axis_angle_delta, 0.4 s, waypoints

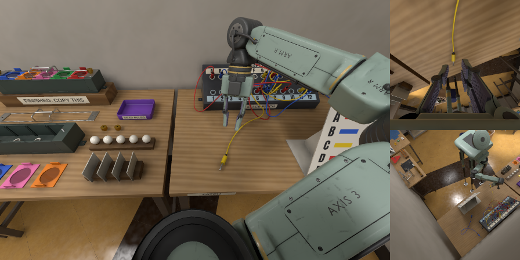R 589 -138 967, -34 3 -94, -44 -89 13, 28. Base. Head -2 47. Camera 236 -2 1312, 68 -2 -73, -3 -100 0

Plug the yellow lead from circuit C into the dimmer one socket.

position: -2.8 0.8 -7.8; rotation: -0.10 0.95 -0.30 13.9
base: 0.0 0.0 0.0
